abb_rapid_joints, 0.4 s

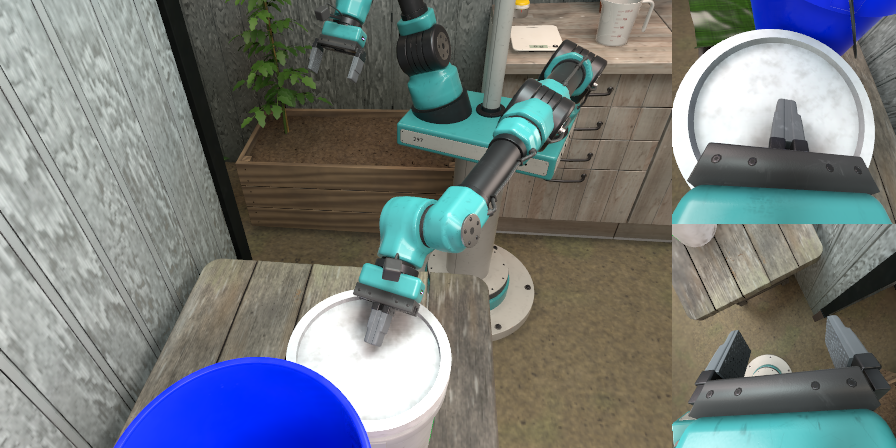R joints -2 -4 126 128 -23 32, 455 -255 389, 66 -3 -75, 5 -100 8, 94. L joints -4 72 26 140 -29 25, 994 130 259, 84 7 -53, 8 -100 1, 0. Camera 1383 356 898, -61 -43 -67, -51 86 -9
T_ROB_R: MoveAbsJ [-1.6,-4.1,126.4,127.9,-22.6,32.0], vmax, fine, tool0;
T_ROB_R: g_MoveTo 94.0;
T_ROB_L: MoveAbsJ [-4.5,71.6,26.2,139.6,-28.6,24.7], vmax, fine, tool0;
T_ROB_L: g_MoveTo 0.0;

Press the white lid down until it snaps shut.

T_ROB_L: MoveAbsJ [-4.4,71.9,25.6,140.6,-29.5,23.6], vmax, fine, tool0;
